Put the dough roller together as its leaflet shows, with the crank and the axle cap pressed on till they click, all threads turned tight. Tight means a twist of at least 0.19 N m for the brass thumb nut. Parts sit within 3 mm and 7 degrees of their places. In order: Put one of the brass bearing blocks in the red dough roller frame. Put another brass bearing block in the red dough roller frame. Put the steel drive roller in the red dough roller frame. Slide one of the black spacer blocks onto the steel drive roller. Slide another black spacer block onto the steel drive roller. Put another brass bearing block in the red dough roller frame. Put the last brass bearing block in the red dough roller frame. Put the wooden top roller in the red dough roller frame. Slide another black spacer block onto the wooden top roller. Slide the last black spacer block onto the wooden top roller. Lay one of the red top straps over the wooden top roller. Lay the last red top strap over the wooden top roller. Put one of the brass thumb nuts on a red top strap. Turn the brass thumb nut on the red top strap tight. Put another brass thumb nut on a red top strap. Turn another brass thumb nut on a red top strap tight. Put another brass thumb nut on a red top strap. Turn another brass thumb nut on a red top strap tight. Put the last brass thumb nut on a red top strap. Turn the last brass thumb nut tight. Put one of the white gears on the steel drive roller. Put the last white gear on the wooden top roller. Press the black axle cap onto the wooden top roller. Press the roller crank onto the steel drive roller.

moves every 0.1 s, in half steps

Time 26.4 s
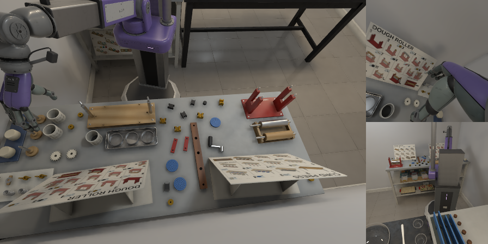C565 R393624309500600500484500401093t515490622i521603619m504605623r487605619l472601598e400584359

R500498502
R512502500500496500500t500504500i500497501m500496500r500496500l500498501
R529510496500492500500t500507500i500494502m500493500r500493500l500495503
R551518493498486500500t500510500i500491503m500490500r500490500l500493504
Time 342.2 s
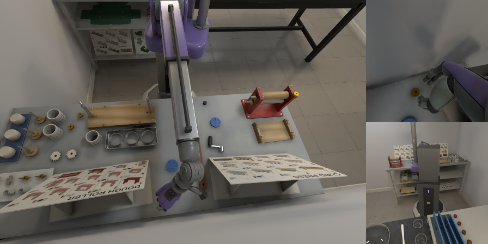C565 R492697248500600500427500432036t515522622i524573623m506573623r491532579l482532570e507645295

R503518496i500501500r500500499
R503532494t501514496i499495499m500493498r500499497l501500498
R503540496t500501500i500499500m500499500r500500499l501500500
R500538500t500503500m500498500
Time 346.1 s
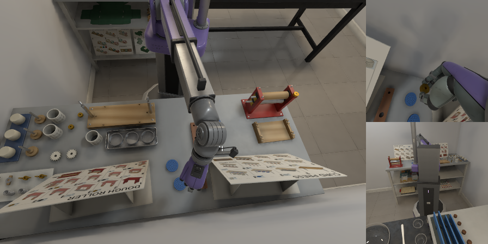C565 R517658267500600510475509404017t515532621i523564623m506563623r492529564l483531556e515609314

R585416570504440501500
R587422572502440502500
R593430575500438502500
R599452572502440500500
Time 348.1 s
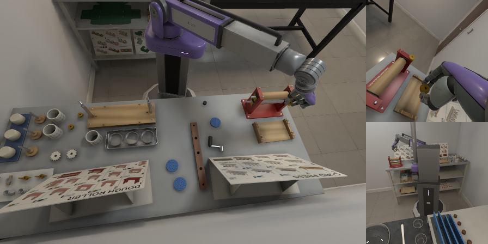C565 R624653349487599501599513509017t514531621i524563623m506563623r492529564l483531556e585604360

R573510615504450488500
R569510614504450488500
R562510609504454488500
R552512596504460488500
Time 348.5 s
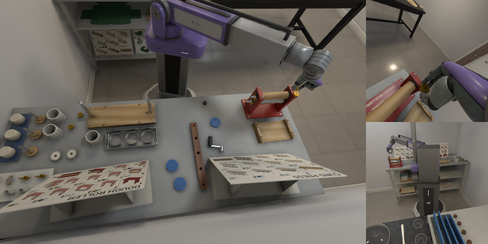C565 R639655371495600499590505543017t514531621i524563623m506563623r492529564l483531556e598607372

R538518576503468490500
R525526552503478494500
R510532528503490496500
R503528508
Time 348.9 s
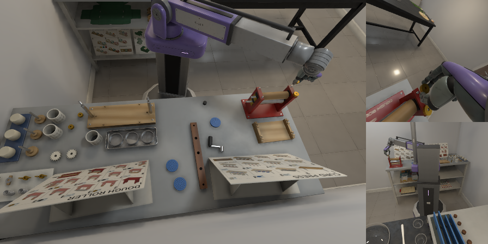C565 R645660383499600500582501557017t514531621i524563623m506563623r492529564l483531556e603612378

R500514502
hold
hold
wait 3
R496500497t503518494
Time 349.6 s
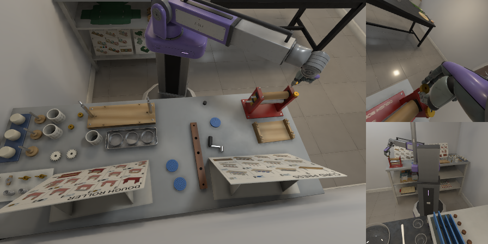C565 R645662383500600500582500557017t514531621i524563623m506563623r492529564l483531556e603614379

hold
hold
hold
R498502500500488500500
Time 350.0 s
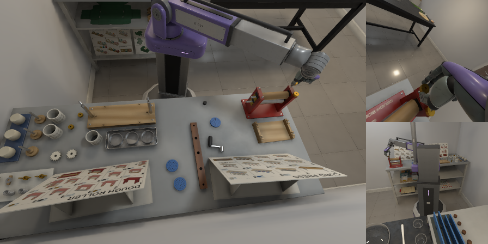C565 R645663383500600500582500558017t515531622i524563623m506562623r492529564l483531556e603615378

R500506498498478500500
R500508498498484500500
R498508500500494500500
R498506500
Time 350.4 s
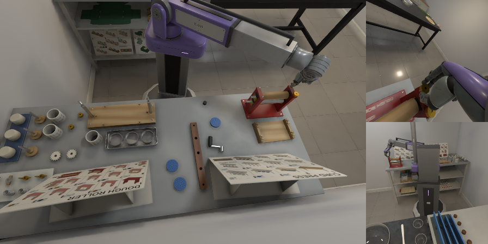C565 R645665383500600500576500565017t515531622i524563623m506562623r492529564l483531556e605616376

R498506500
R498506500
R498504500
hold
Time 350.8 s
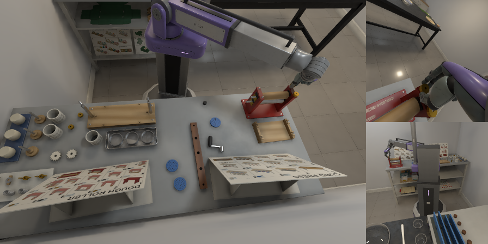C565 R645666382500600500576500565017t515531622i524563623m506562623r492529564l483531556e606618376

hold
R498498502
hold
hold
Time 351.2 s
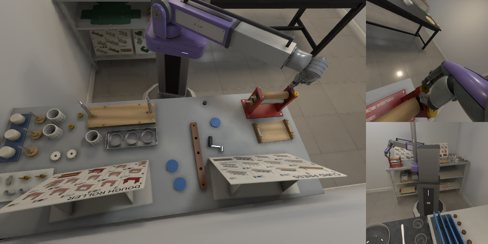C565 R645666382500600500576500565017t515531622i524563623m506562623r492529564l483531556e605618376

R498502500
R498504500500502500500
R498504500500514500500
R498500502500530500500
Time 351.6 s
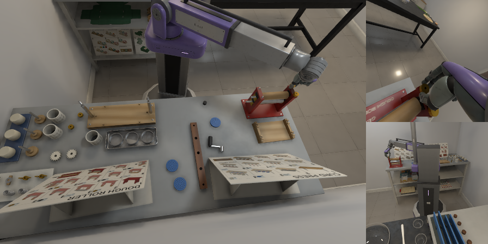C565 R645667382500600500580500560017t515531622i524563623m506562622r492529564l483531556e605618377

R498498502500554500500
R500500502500576500500
R498500502498596500500i498490497m500493497
R498498502498610500500
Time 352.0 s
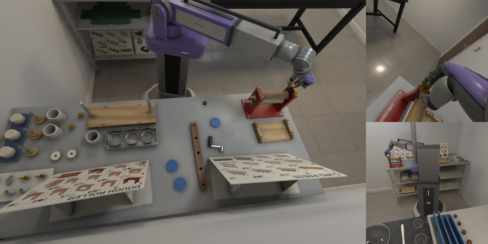C565 R645667382499600500599501516017t515531622i524563623m506562622r492529564l483531556e597619388

R498498502498614500500
R500498502498616498500
R500498502496618499500
R500498502496618499500
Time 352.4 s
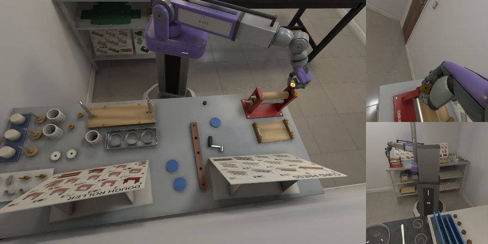C565 R645667383499600501572501430017t514531622i524563622m507562622r492529564l483531556e598619407

R500498500496618499500
R500498500498616500500t505519493
R500498500498616502500
R500498500498618502500
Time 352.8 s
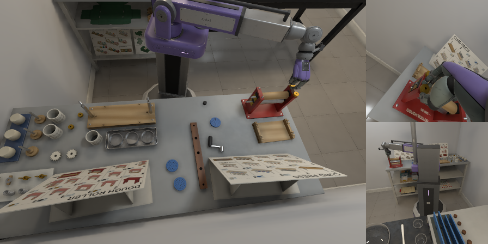C565 R645667383501600501497501400017t514531622i524563622m507562622r492529564l483531556e615619418

R500498500498618502500
R500498500500616502500
R500498498500596502500
R500498498500572502500
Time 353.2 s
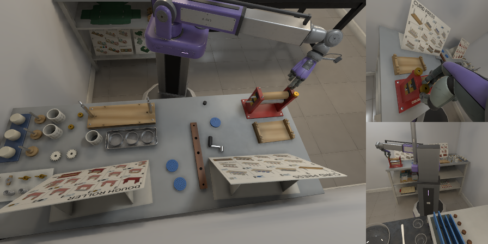C565 R645667383501600499430500428017t514531622i524563622m507563623r492529564l483531556e635618414

R500498498502542502500
R500498498502516502500
hold
hold
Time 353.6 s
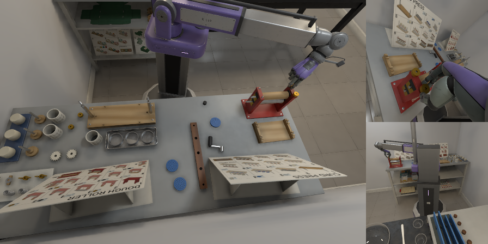C565 R645667383500600500422500438017t514531622i524563622m507563623r492529564l483531556e640618411

R499498496500492500500t503509497i499495499m500496499r500500499
R497498494500484500500t500499500i500499500m500499500r500501500l501500500
R499498494500466500500i500501500m500501500r499500500l499500500
R501498494500448500500r500500499l499500500
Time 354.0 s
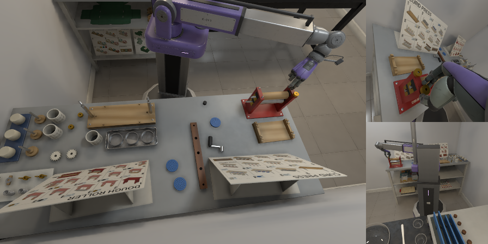C565 R645667382500600500434500425021t513528622i524563623m506564623r492529565l483531556e637618412

R498498498500424500500t501501500i500502500m500501500r500500499l500500501
R498498500500404500500t501500500i500502500m500501500l501500500
R498498502500394500500t500498499i500504500m500504499
R498498502500392500500t499498499i500502500m500503500
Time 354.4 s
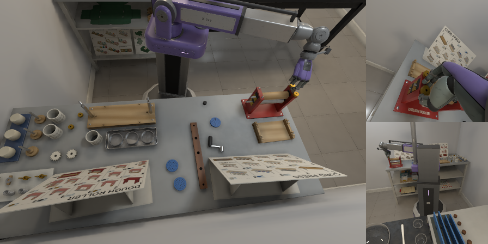C565 R646667382499600500496500400026t514526622i524567623m506567622r492529564l483531556e622618417

R498498502500390500500t499498499m500502500
R498498502500392498500
R498498502500392498500m500501500r500500504l500500505
R496498501501392496500t501500500i500501500r500499506
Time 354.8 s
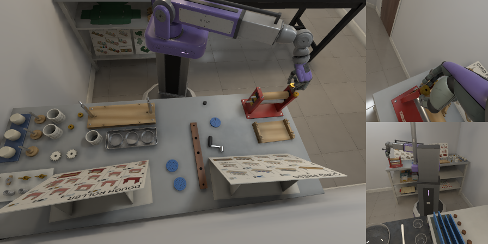C565 R646668383498600500567501426028t514525621i524567623m506568623r493529567l483531559e604619412

R496496501503392496500t501501501i500502500m500501500r499501509l500501509
R496496501502392498500m500501500l500501506
R498496500502392498500r499502505l500500503
R498498500502394498500r500501503l500501502
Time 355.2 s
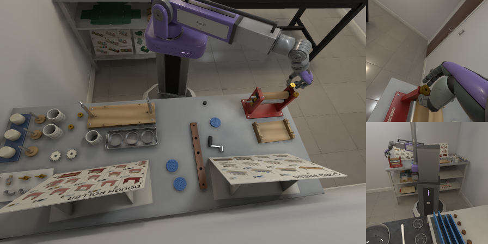C565 R645667383499600499600501493029t515525622i524569623m506570623r491530575l482531565e596618397

R498498500502410498500r500501503l500501502
R498496502502432498500l500501505
R498496502504462499500
hold
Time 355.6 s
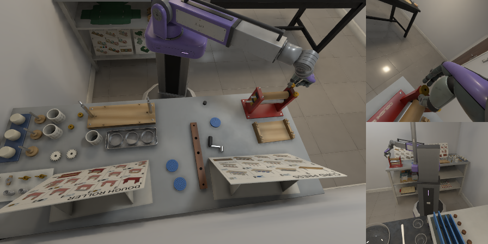C565 R646667383500600499594500533029t515525622i524569623m506570623r492531578l482532569e599618385

R496498499502498500500
hold
hold
R498498502500488500500t500504500m500497500
R496500501500476500500t500506500i500498501m500495500
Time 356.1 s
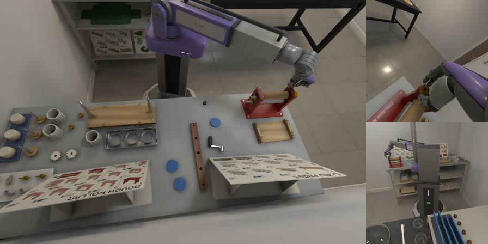C565 R645667383500600500593500536028t515526622i524569623m506569623r492531578l482532570e599618384

R496500501500470500500t500506500m500495500
R498498500500476500500t500500499i500496500m500496500
R500498500502502500500t500503499i500496499m500499500
R500498500502534500500t501512496i499493498m500496498r500499498l500500499
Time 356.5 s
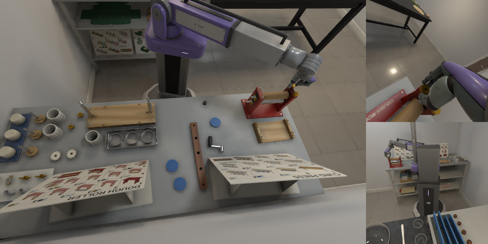C565 R645667383500600500588500547022t516528622i524565623m506564623r492531578l482532570e601619381

R500498502500568500500t502522492i499489497m499492496r500499496l501499497
R500498502498594500500t503531486i498485496m499486494l501499496
R500498500498612500500t504532485m499486494r500499496l502499496
R502498500498620500500r500499496l501500496
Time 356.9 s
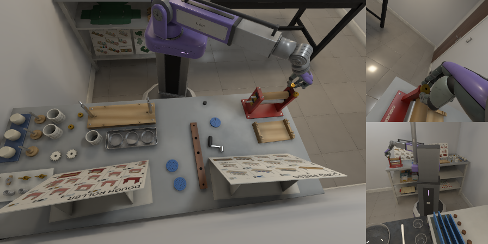C565 R645668383499600500600501499016t515531621i524561622m506563622r492530575l483531566e596619395

R502498498498624500500t505530486r500499496l501500496
R502498498496624497500t505528488i498489497m500487495r500499496l501500496
R501498496496624499500t504524490i498491497m500491496r500499496l501500496
R501496496496626499500t504520493i499494498m500493497r500499496
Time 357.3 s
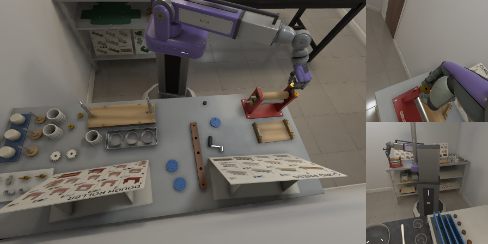C565 R645668383500600501554501416016t514531622i523561622m507563622r492529570l484531560e604619413

R499498496496624499500t503515495i499496499m499495498r500499496l500500498
R499498496498624502500t503513496i499497500m499496499r500500496l500500498
R499496496498626502500t503512496r500500496
R497496495498620502500t503513496m500495498
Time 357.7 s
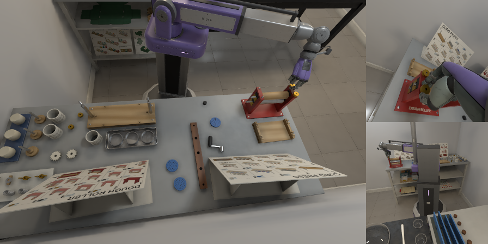C565 R645668382501600501480501402018t515530622i523562623m506564623r492528566l484531557e625619417

R497498495498604502500t503515496i500495499r500500497
R497498495500578502500t503514496i500496499
R497496495502544502500t503513496
Rt504512496i499498499m500496498
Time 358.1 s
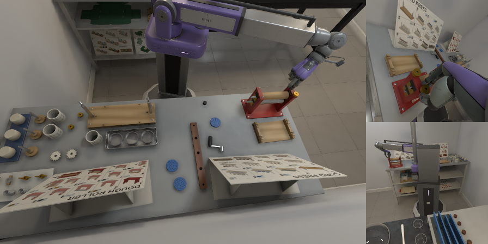C565 R645667382500600500423500436018t514530622i523561623m506564622r492528564l483531556e639618411

Rt504514495i499497499m500495498
Rt504516494i499495498m500493497
Rt505520492i499492498m500491496
R496496497500498500500t502510497i500496499m500496498r500500499
